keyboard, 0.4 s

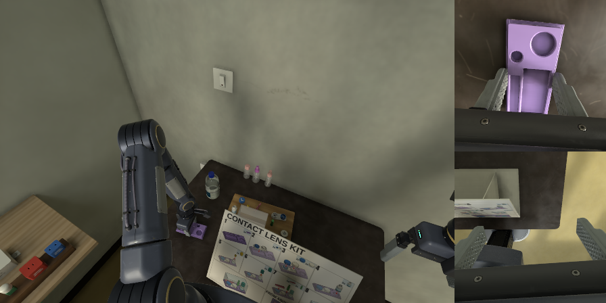R 401 468 140, 0 100 0, 91 0 -40, 110. L -159 855 416, 0 100 0, -29 0 -96, 53. Base. Camera 1589, 0 69 72, 100 0 0

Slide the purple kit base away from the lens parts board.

L> a1 f4 z10
